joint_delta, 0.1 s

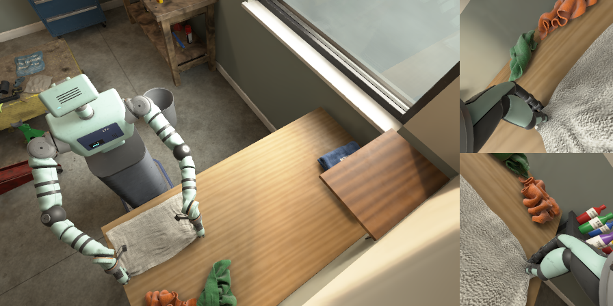R joints 65 33 -53 53 61 -62 55, 680 -201 15, -4 0 -100, 100 -2 -4, 0, tips 13 31 105, 18 42 105, 3 40 104. L joints 64 27 -44 49 57 -64 48, 688 187 16, -4 0 -100, -100 2 4, 1, tips 14 -28 105, 18 -43 106, 3 -41 105. Torso joints 245. Base. Camera 963 156 1342, -39 28 -88, 54 84 3

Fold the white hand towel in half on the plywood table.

R494525483549486503538500t506543471i497472482m501488492 L483518500551483490531499t506456472i496531480m501514492 B500500500
